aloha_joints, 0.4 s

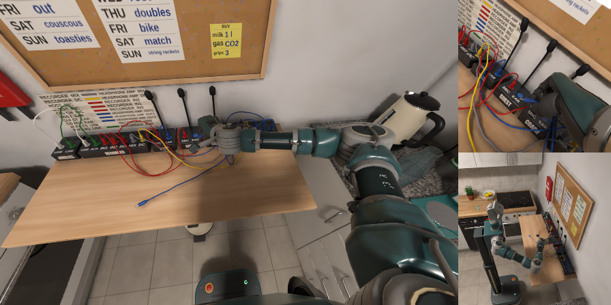R joints 74 35 -95 105 11 -48 83, 614 36 1042, 39 22 -90, 84 31 44, 0, tips 15 37 125, 17 59 126, 7 45 63, -10 43 56, -22 41 51. Torso joints 812. Base. Head -7 52. Camera 129 -12 1527, 61 -7 -79, -12 -99 0
[1.290, 0.614, -1.652, 1.836, 0.187, -0.841, 1.445, 0.00, 0.015, 0.037, 0.125, 0.017, 0.059, 0.126, 0.007, 0.045, 0.063, -0.010, 0.043, 0.056, -0.022, 0.041, 0.051, 0.812, 0.000, 0.000, 0.000, -0.121, 0.900]

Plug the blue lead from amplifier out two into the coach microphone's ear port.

[1.408, 0.642, -1.769, 1.836, 0.260, -0.778, 1.186, 0.00, 0.017, 0.051, 0.120, 0.019, 0.043, 0.121, 0.007, 0.044, 0.063, -0.010, 0.043, 0.056, -0.022, 0.041, 0.051, 0.812, 0.000, 0.000, 0.000, -0.120, 0.900]
